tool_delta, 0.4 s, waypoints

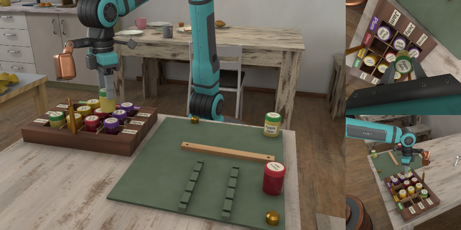R -194 321 859, 0 100 0, 54 -1 -84, 42. Camera 467, 0 42 91, 100 1 0

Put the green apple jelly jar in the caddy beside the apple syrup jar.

R417362507501500500497
